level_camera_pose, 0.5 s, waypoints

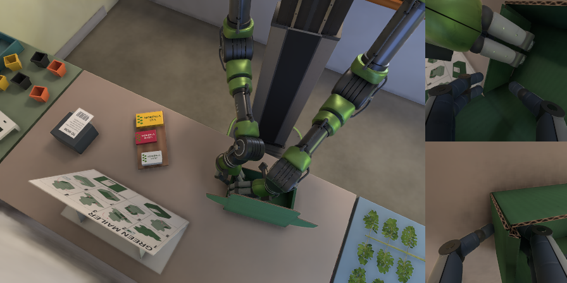R 73 1050 341, 11 97 -24, 95 -17 -25, 5, tips 0 -10 142, 12 12 144, -12 12 144. L 90 989 283, -72 69 3, 69 72 -4, 40, tips 0 29 146, 12 -28 147, -12 -28 146. Base. Camera 1936, 1 90 44, 100 -1 0
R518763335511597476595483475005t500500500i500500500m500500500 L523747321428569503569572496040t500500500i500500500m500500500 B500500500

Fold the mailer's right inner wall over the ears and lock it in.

R518763335511596476595483475000t500511496i500487496m500487495 L521751321426567503567574498040
